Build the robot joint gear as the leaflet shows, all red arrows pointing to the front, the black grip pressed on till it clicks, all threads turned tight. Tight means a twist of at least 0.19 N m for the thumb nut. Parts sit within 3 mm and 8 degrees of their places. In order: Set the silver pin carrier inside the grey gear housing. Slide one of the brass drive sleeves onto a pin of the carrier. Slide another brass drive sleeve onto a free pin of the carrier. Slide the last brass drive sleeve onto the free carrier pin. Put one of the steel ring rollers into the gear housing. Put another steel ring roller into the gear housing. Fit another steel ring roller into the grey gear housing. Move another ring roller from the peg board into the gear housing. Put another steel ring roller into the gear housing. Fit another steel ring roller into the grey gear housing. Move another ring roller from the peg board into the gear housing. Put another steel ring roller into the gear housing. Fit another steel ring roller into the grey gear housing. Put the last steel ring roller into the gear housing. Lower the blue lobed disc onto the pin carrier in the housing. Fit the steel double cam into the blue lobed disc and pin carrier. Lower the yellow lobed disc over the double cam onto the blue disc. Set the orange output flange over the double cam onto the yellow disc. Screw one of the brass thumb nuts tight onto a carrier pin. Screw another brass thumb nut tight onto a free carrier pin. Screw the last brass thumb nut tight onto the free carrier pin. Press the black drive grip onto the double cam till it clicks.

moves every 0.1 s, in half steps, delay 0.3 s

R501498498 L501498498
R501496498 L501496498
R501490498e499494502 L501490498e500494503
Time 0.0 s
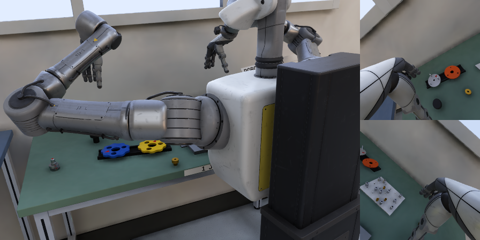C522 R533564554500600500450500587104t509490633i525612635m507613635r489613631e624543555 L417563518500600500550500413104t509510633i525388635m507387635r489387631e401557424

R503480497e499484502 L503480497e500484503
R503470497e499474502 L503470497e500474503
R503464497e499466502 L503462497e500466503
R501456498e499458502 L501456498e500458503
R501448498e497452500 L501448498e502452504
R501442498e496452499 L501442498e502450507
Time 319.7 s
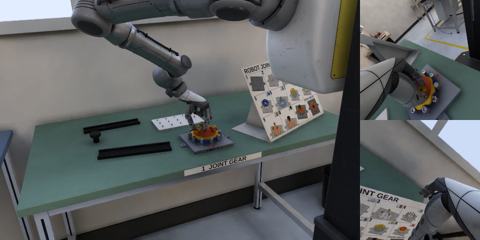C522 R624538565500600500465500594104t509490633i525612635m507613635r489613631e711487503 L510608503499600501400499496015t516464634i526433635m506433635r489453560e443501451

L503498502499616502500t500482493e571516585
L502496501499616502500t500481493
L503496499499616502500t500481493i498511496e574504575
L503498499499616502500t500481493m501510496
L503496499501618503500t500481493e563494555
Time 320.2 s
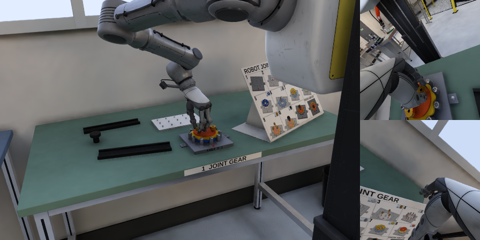C522 R624538565500600500465500594104t509490633i525612635m507613635r489613631e711487503 L510608504501600501439500579015t516464633i526433635m506433635r488453560e454509465

L504496498501618503500t500481493
L504496498501616503500t500481493e547484539
L502498497501582503500t500481493
L501496498501538503500t500481493
Lt500481494i498510497m499509497
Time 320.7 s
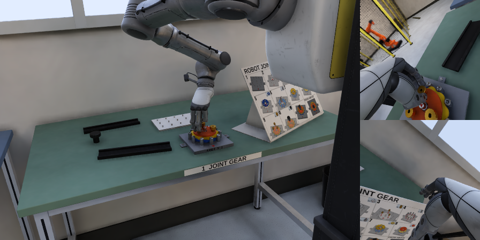C522 R624538565500600500465500594104t509490633i525612635m507613635r489613631e711487503 L511608504501600500538499592015t516465633i526434635m507433635r488453560e469508479

Lt499487496i498507498m499506498
Lt499487496
Lt499487496m500507497
Lt499487496
L501496498t499487496
Lt499486495i499509497m500508497
Lt499483494m500509496
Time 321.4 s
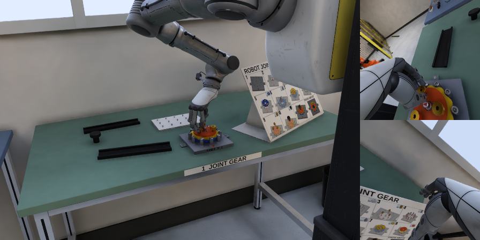C522 R624538565500600500465500594104t509490633i525612635m507613635r489613631e711487503 L511608504500600500562500579016t516465634i526433635m506432635r488453560e473506482

Lt500481493i498511496m500510495
Lt500481493
Lt500481493m500510496
Lt500481493e493520492
Lt499481493e484542479
Lt499482494e486540480
Lt499484495i498510497m500509497
Lt499488496i498508497m500507497
Lt499488496i499507498
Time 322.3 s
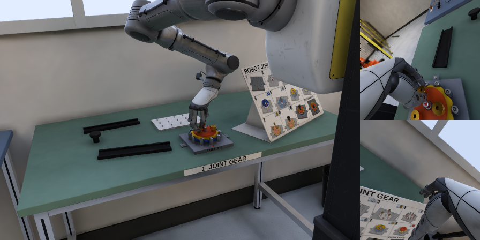C522 R624538565500600500465500594104t509490633i525612635m507613635r489613631e711487503 L511607504500600500561500579015t516464633i526433635m507432635r488453560e471510480

Lt499487496i499508498
Lt499485495i498509497m499509497
Lt499490497i498506498m500506498
L499496497t500498499i500501499m500501499
L499494497500498500500t500501500i500499500m501500500
L499492497m500499500
L499490497500484500500t500501500i500499500
L498492499501442498500t500501500m500499500
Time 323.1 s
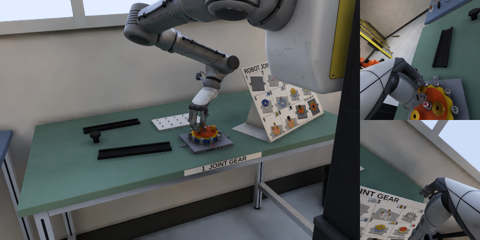C522 R624538565500600500465500594104t509490633i525612635m507613635r489613631e711487503 L511607504500600500561500579017t516465634i526433635m507432635r488453560e470512479

L497496498501404498500t500502500i500499500
L495498497500386500500m500499500
L495500497500384500500e457512459
L495500497501384498500r500501502
L498498496501382498500r500502504e443504439
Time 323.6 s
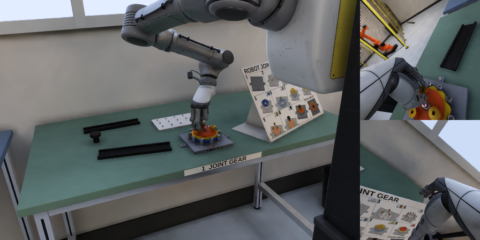C522 R624538565500600500465500594104t509490633i525612635m507613635r489613631e711487503 L511606504500600501528499596020t516467633i526430635m507429635r488453560e467513476

L498498496501382498500
L496498495501384498500e438498420
L495500493502384497500t500501501r500500501
L497500494502386497500e446486418
L497500494502398497500t500501500r501501502
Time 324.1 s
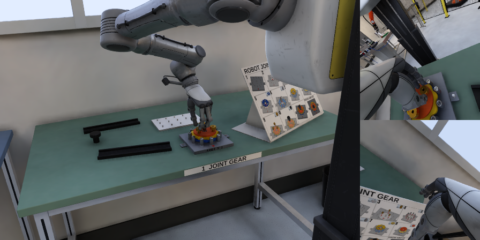C522 R624538565500600500465500594104t509490633i525612635m507613635r489613631e711487503 L510606504498600500430499571022t516468633i526430635m507429635r488455563e453515462

L498498496503408499500
L501500494503412499500e473522427
L506498494502414497500i499500500e481582397
L505500491502414497500e497622382
L502500492503404499500r500500502e521640385
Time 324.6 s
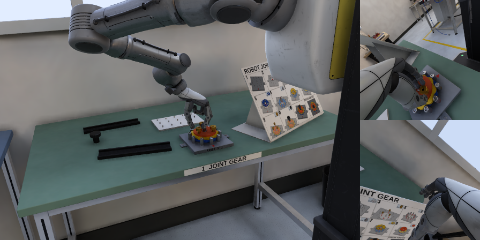C522 R624538564500600500465500594104t509490633i525612635m507613635r489613631e711487503 L509606504498600499401498483023t515469634i526429636m507429635r489456566e440511443

L501500494504392500500r500500504
L502498497506384501500t500501501
L501500498503382502500r500500503
L503500499503382502500
L503500499502382504500e621624510
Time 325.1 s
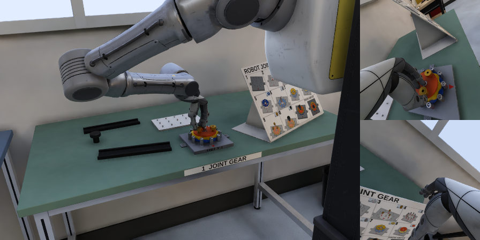C522 R623538564500600500465500594104t509490633i525612635m507613635r489613631e711487503 L510606503500600498447499415024t515469634i525429636m507429635r489456568e441539416

L504498498501382503500
L504498498501384503500e635588551
L503498495501420503500
L503498495500466504500
hold
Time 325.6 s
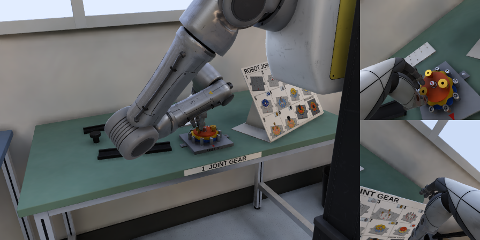C522 R624538565500600500465500594104t509490633i525612635m507613635r489613631e711487503 L510606503501600500548499412025t515470635i525429636m507429635r489456571e469573411

hold
hold
L501500498500500500500
L501502498t501496500i500503500m500503500
L499506497t501494500i500506500m500505500
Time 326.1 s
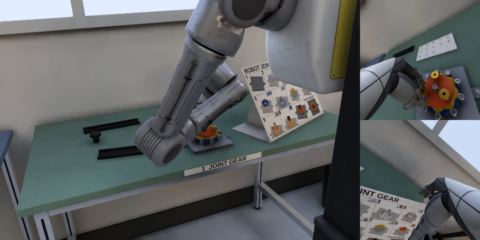C522 R623538565500600500465500594104t509490633i525612635m507613635r489613631e711487503 L511606503500600500576500435025t515470635i525429636m507429635r489456571e482580416

L498508496500502500500t500497499i500502499m500501499
L498506496500508500500t501492497i500504498m500504498r500500499
L499504497500528500500t501484495i499506498m499507497r500500497
L499502497500566500500t502478492i499510497m499510496
L497502498498600499500t502479493r500500497e381422466
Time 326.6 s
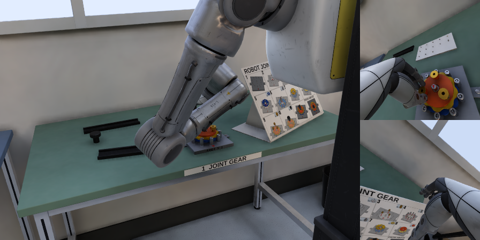C522 R624538565500600500465500594104t509490633i525612635m507613635r489613631e711487503 L511607503500600500575500434018t516467635i525432636m507431635r489456571e482580416

L495502497499614497500t502479493r500500497
L495500497499616497500t502479493m500509497r500500497e375382485
L497500498501616498500t502479493r500500497
L497500498499618497500t502479493r500499497
L498502499500618496500t502479493r500499497
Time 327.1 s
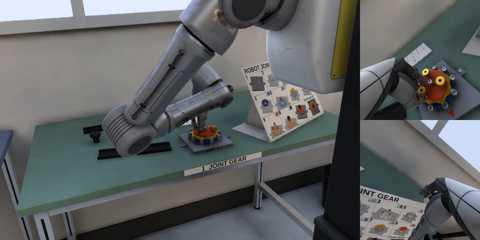C522 R624538564500600500465500594104t509490633i525612635m507613635r489613631e711487503 L511607503499600499521500402015t516465634i526434635m506433634r489456567e461566410

L497502501500612496500t501479493r500499497
L496500500499598497500t501479493i498507498
L495500501498588499500t501479492r499499498
L495500501498586499500t501479493
L496500502498590499500t501479493i498509497
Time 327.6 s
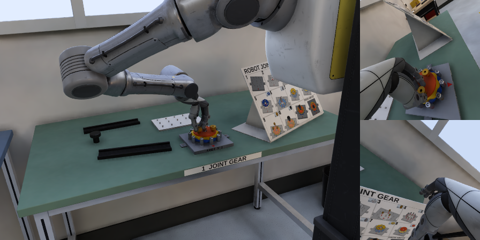C522 R623538564500600500465500594104t509490633i525612635m507613635r489613631e711487503 L511608503499600500426499433015t516465634i526435634m506433634r489455562e439530423

L500498500498596499500t501480493i498511497r500499500
L502498501498604499500t501481493
L502500501497612501500t501481493
L503500502497616501500t501481493i498511496e568512595
L504500500497618501500t501481493
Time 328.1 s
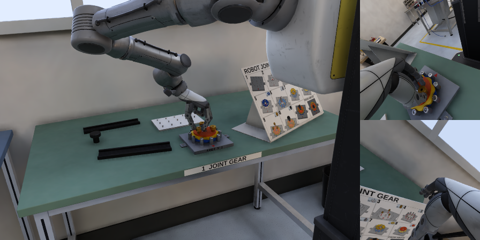C522 R624538565500600500465500594104t509490633i525612635m507613635r489613631e711487503 L510608503499600501400499508015t516464634i526432635m506433635r488454560e442513446

L503500499499618502500t500481493
L503500499499616502500t500480493e569500572
L504500498499616502500t500480493
L504500498501618503500t500481493e557490554
L504500498501618503500t500481493
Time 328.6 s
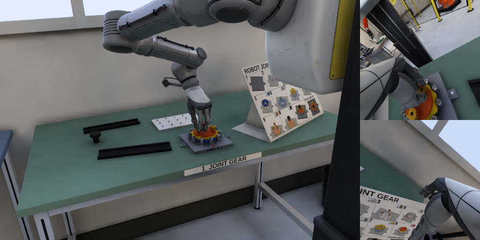C522 R624538565500600500465500594104t509490633i525612635m507613635r489613631e711487503 L510608504501600501455500589015t516464634i526432635m506433635r489453560e457516466

L502498497499606502500t500481493
L502500497499566502500t500481493
Lt500481493
Lt500481493
Lt500481493
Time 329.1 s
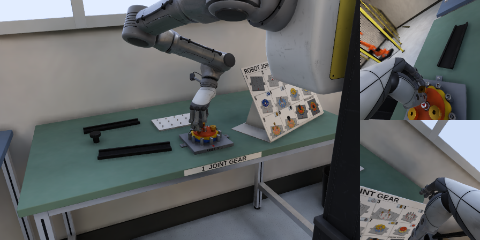C522 R624538565500600500465500594104t509490633i525612635m507613635r489613631e711487503 L511607504500600500552500585015t516464633i526432635m506433635r489453560e469513478

Lt500486496i499508498m500506498
L499498497t500496499i500502499m500502499
L499496497t500501500i500499500m500499500
L499494497501498498500
L499494497500486500500t500501500i499499500
L498494499500446500500m500499500e492502493
